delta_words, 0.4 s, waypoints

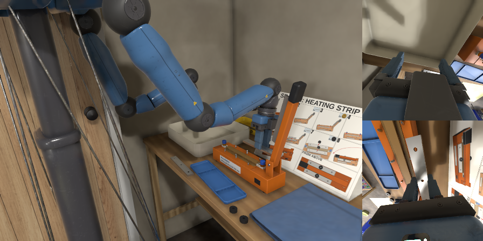R 278 451 903, -13 99 -8, 87 15 47, 28. L 25 434 1171, 0 100 0, 53 0 -85, 94. Base. Camera 1347, -3 34 94, 100 8 0

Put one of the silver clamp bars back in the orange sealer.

R left 44 up 1 away 32 tipaway 0 close 6 L right 0 B500500500
